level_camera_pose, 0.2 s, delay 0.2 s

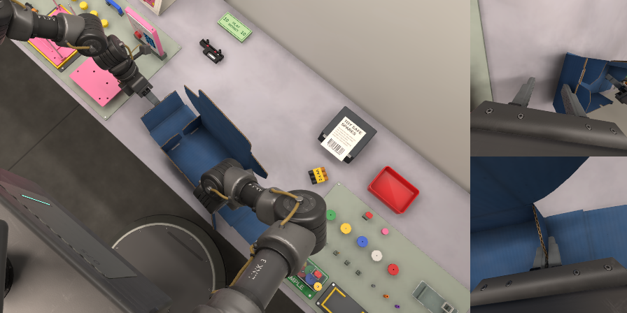R -3 1204 235, 29 92 28, 69 0 -73, 2. L -253 1168 491, 42 85 -30, 56 -51 -65, 53. Base. Camera 1222, -1 97 26, 100 1 0
R499801309529592528569500427002 L437792373542585470556449435053 B500500500

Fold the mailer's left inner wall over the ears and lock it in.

R500803309528592527568500427001 L446792366564564458539426445053
